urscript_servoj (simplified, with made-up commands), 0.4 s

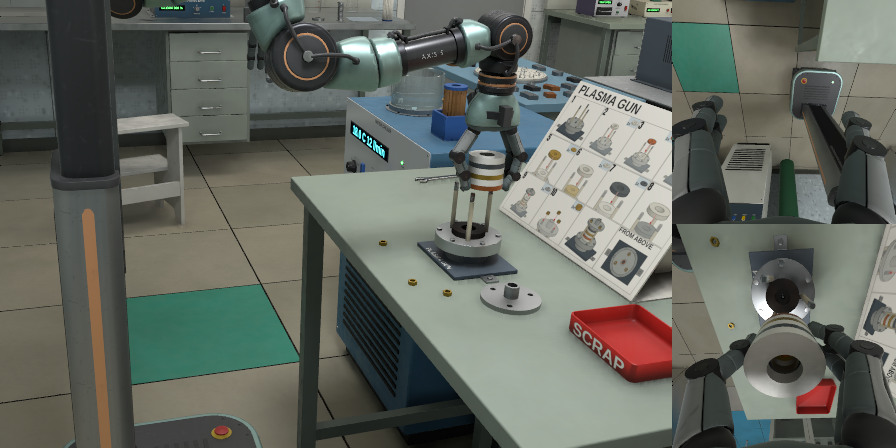R joints 18 14 84 13 -102 -3, 511 -326 157, 0 0 -100, 100 2 0, 50, tips 0 -34 145, 12 33 147, -12 32 146. L joints -23 31 139 30 -109 114, 276 291 224, 0 0 -100, 0 -100 0, 126, tips 0 75 145, 12 -74 147, -12 -74 147. Torso joints 945. Base. Camera -104 -1403 554, 30 88 -37, 95 -30 4
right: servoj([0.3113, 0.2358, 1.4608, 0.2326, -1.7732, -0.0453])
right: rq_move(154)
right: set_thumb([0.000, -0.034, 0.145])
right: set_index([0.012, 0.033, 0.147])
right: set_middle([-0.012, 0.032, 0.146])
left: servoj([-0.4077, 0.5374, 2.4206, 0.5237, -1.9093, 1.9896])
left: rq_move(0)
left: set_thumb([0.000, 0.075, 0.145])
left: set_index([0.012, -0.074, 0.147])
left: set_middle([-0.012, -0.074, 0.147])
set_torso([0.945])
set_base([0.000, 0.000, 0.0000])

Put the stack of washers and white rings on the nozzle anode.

right: servoj([0.3394, 0.4478, 1.3209, 0.4258, -1.6816, -0.1265])
right: rq_move(184)
right: set_thumb([0.000, -0.012, 0.139])
right: set_index([0.012, 0.015, 0.143])
right: set_middle([-0.012, 0.015, 0.142])
left: servoj([-0.4114, 0.5488, 2.4196, 0.5324, -1.9005, 1.9965])
set_base([0.000, 0.000, -0.0001])
